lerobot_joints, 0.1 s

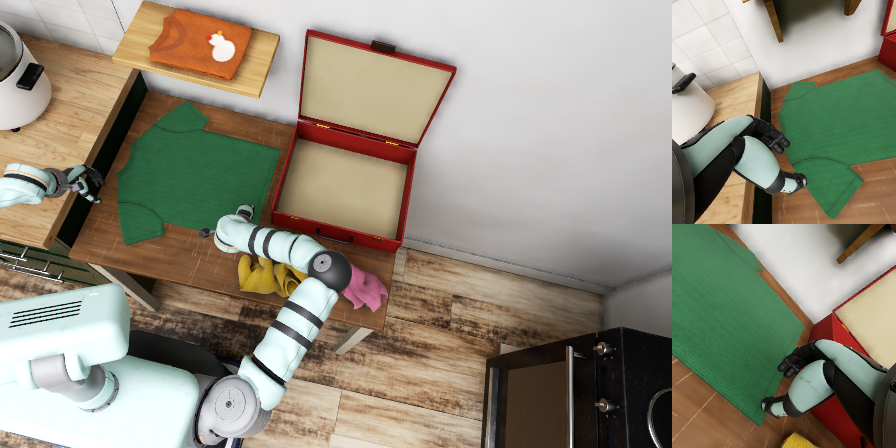R joints 100 45 -102 106 -152 73 -100, 540 -76 857, 0 0 -100, 100 0 0, 39, tips 13 13 105, 18 65 105, 4 65 105. L joints 63 92 -45 127 98 -79 111, 472 263 999, -3 -40 -92, -91 -37 18, 40, tips 13 -13 105, 17 -66 105, 4 -66 105. Torso joints 211. Base. Camera 100 -298 2036, 40 -2 -92, 23 -97 12
{"right_j1.pos": 99.7, "right_j2.pos": 45.3, "right_j3.pos": -101.9, "right_j4.pos": 106.0, "right_j5.pos": -152.2, "right_j6.pos": 73.1, "right_j7.pos": -100.0, "right_grip.pos": 49, "right_thumb_x.pos": 12.8, "right_thumb_y.pos": 13.4, "right_thumb_z.pos": 104.7, "right_index_x.pos": 17.5, "right_index_y.pos": 65.0, "right_index_z.pos": 105.2, "right_middle_x.pos": 3.7, "right_middle_y.pos": 65.4, "right_middle_z.pos": 105.4, "left_j1.pos": 63.0, "left_j2.pos": 91.9, "left_j3.pos": -44.9, "left_j4.pos": 127.4, "left_j5.pos": 98.2, "left_j6.pos": -78.8, "left_j7.pos": 110.9, "left_grip.pos": 49, "left_thumb_x.pos": 12.7, "left_thumb_y.pos": -13.4, "left_thumb_z.pos": 104.6, "left_index_x.pos": 17.5, "left_index_y.pos": -65.6, "left_index_z.pos": 105.1, "left_middle_x.pos": 3.7, "left_middle_y.pos": -65.9, "left_middle_z.pos": 105.3, "t1.pos": 211.2, "forward.pos": 0.0, "left.pos": 0.0, "turn_left.pos": 0.0}

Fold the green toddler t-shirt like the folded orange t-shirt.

{"right_j1.pos": 99.5, "right_j2.pos": 45.3, "right_j3.pos": -101.8, "right_j4.pos": 106.0, "right_j5.pos": -152.4, "right_j6.pos": 73.2, "right_j7.pos": -100.0, "right_grip.pos": 49, "right_thumb_x.pos": 12.9, "right_thumb_y.pos": 13.1, "right_thumb_z.pos": 104.7, "right_index_x.pos": 17.5, "right_index_y.pos": 65.2, "right_index_z.pos": 105.2, "right_middle_x.pos": 3.7, "right_middle_y.pos": 65.6, "right_middle_z.pos": 105.4, "left_j1.pos": 74.5, "left_j2.pos": 87.5, "left_j3.pos": -57.5, "left_j4.pos": 130.0, "left_j5.pos": 93.1, "left_j6.pos": -81.8, "left_j7.pos": 108.4, "left_grip.pos": 49, "left_thumb_x.pos": 12.9, "left_thumb_y.pos": -13.5, "left_thumb_z.pos": 104.7, "left_index_x.pos": 17.5, "left_index_y.pos": -65.9, "left_index_z.pos": 105.1, "left_middle_x.pos": 3.7, "left_middle_y.pos": -65.9, "left_middle_z.pos": 105.4, "t1.pos": 211.9, "forward.pos": 0.1, "left.pos": 0.1, "turn_left.pos": 0.0}
